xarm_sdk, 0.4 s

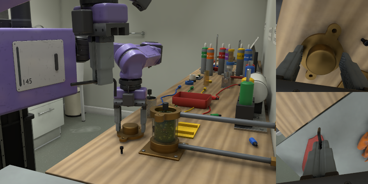R 538 -222 239, 1 2 -100, 96 -29 1, 4. L 413 81 27, 1 0 -100, 93 36 1, 68. Base. Camera 833 -613 323, -48 85 -22, 87 50 0
right.set_servo_cartesian([538.3, -221.6, 239.1, 179.6, -1.4, 73.1])
right.set_gripper_position(33)
left.set_servo_cartesian([413.5, 81.0, 27.5, 179.5, 0.2, 111.3])
left.set_gripper_position(612)
base.move(0.0, 0.0, 0.0)

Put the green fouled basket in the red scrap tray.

right.set_servo_cartesian([538.1, -221.7, 239.4, 179.6, -1.4, 73.1])
right.set_gripper_position(2)
left.set_servo_cartesian([415.1, 80.6, 54.8, 179.6, 0.2, 111.3])
left.set_gripper_position(449)
base.move(0.1, 0.0, 0.0)
